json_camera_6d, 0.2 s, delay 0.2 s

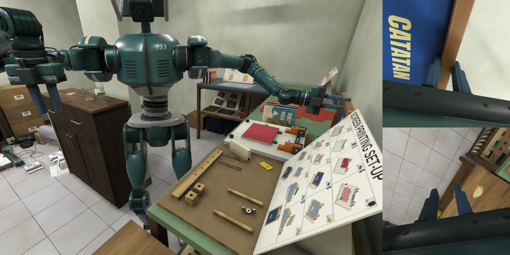R -399 -52 497, 1 91 41, 99 -6 11, 29. L 595 -93 678, 82 23 -52, -1 -91 -41, 22. Base. Camera 450, -1 -91 -42
{"right": {"position": [-0.399, -0.052, 0.497], "rotation": [-0.124, -0.404, 0.906, 0.992, -0.063, 0.108], "gripper": 0.029}, "left": {"position": [0.595, -0.093, 0.678], "rotation": [0.567, -0.346, 0.748, -0.011, -0.911, -0.413], "gripper": 0.022}, "base": [0.000, 0.000, 0.000]}

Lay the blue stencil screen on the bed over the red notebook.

{"right": {"position": [-0.398, -0.052, 0.497], "rotation": [-0.124, -0.404, 0.906, 0.992, -0.063, 0.108], "gripper": 0.029}, "left": {"position": [0.595, -0.097, 0.676], "rotation": [0.566, -0.346, 0.748, -0.009, -0.910, -0.414], "gripper": 0.001}, "base": [0.000, 0.000, 0.000]}
